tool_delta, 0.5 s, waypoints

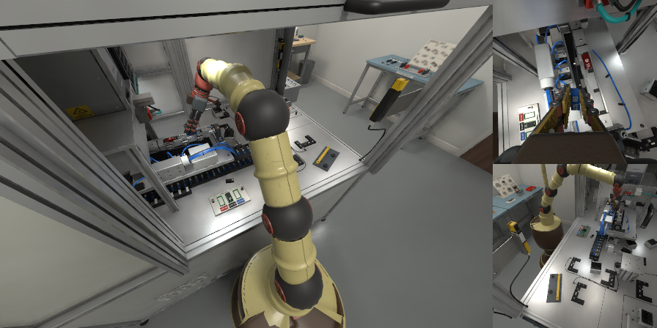R -267 478 638, -46 88 -12, -27 -1 96, 19. Base. Camera 795, 0 76 66, 100 0 0

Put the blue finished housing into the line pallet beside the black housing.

R402358473469502558481 B500500500
